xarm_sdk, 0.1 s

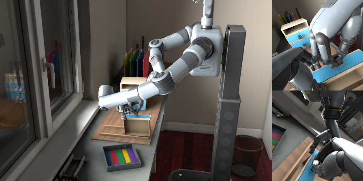R 405 248 164, 0 0 -100, 100 6 0, 0, tips 17 43 122, 24 57 124, 6 61 124, -13 41 59. L 463 247 131, -35 0 -94, 2 100 -1, 35, tips 16 -21 123, 26 -72 124, 6 -72 124, -14 -43 57. Base. Camera 99 1905 967, 17 -91 -37, -98 -18 1
right.set_servo_cartesian([404.8, 248.2, 164.1, 179.9, 0.0, 93.3])
right.set_gripper_position(0)
right.move_thumb(17.0, 42.8, 121.9)
right.move_index(24.4, 56.8, 124.1)
right.move_middle(5.6, 60.7, 123.7)
right.move_ring(-13.3, 40.5, 59.4)
left.set_servo_cartesian([463.3, 246.7, 130.8, -179.5, -20.6, 178.5])
left.set_gripper_position(309)
left.move_thumb(16.2, -20.7, 123.4)
left.move_index(25.8, -72.1, 124.4)
left.move_middle(5.6, -72.2, 124.3)
left.move_ring(-13.5, -42.8, 56.8)
base.move(0.0, 0.0, 0.0)

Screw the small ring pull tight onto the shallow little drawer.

right.set_servo_cartesian([402.3, 249.3, 163.9, 180.5, -0.4, 84.7])
right.move_thumb(20.7, 68.3, 108.6)
right.move_index(22.8, 42.3, 117.8)
right.move_middle(5.6, 46.0, 117.0)
right.move_ring(-13.2, 41.0, 57.8)
left.set_servo_cartesian([463.7, 246.6, 130.4, -179.5, -20.5, 178.6])
left.set_gripper_position(181)
left.move_thumb(20.5, -57.7, 110.4)
left.move_index(23.9, -53.3, 119.2)
left.move_middle(5.6, -53.2, 116.9)
left.move_ring(-13.4, -42.4, 56.8)
